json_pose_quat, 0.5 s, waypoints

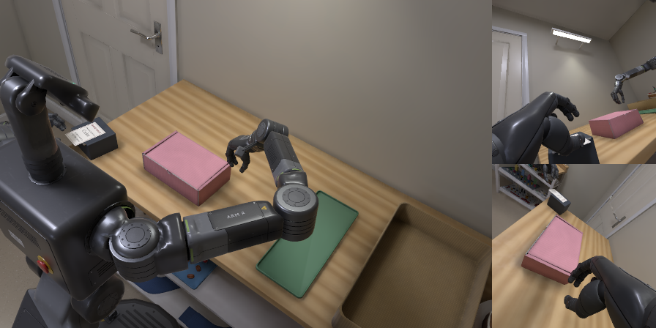R 511 -112 1001, 0 -2 -100, 20 98 -2, 23, tips 15 28 124, 23 65 125, 6 65 125, -10 40 66, -21 39 60. L 253 441 982, 49 -77 -41, -51 13 -85, 33, tips 15 -23 124, 24 -71 125, 6 -71 125, -10 -40 66, -21 -39 59. Base. Camera -251 -589 1893, 62 36 -70, 58 -81 9
{"right": {"position": [0.511, -0.112, 1.001], "rotation": [0.000, -0.100, -0.995, 0.009], "gripper": 0.023, "thumb": [0.015, 0.028, 0.124], "index": [0.023, 0.065, 0.125], "middle": [0.006, 0.065, 0.125], "ring": [-0.010, 0.040, 0.066], "little": [-0.021, 0.039, 0.060]}, "left": {"position": [0.253, 0.441, 0.982], "rotation": [0.055, -0.378, 0.749, -0.542], "gripper": 0.033, "thumb": [0.015, -0.023, 0.124], "index": [0.024, -0.071, 0.125], "middle": [0.006, -0.071, 0.125], "ring": [-0.010, -0.040, 0.066], "little": [-0.021, -0.039, 0.059]}, "base": [0.000, 0.000, 0.000]}

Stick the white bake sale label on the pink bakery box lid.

{"right": {"position": [0.512, -0.112, 1.000], "rotation": [0.001, -0.099, -0.995, 0.009], "thumb": [0.015, 0.028, 0.125], "index": [0.023, 0.066, 0.125], "middle": [0.006, 0.066, 0.125], "ring": [-0.011, 0.040, 0.066]}, "left": {"position": [0.258, 0.445, 0.938], "rotation": [0.056, -0.376, 0.738, -0.557], "thumb": [0.015, -0.023, 0.125], "index": [0.024, -0.070, 0.126], "middle": [0.006, -0.071, 0.126], "little": [-0.022, -0.039, 0.059]}}
